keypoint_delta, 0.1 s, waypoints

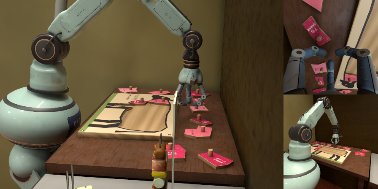R 186 365 1306, -1 100 2, -85 -2 53, 27, tips 0 -21 132, 19 11 133, -19 11 132. Base. Camera 424, 0 24 97, 100 0 0

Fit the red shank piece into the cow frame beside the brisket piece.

R531517469502500500502500500t500498500i500501499m499501500 B500500500
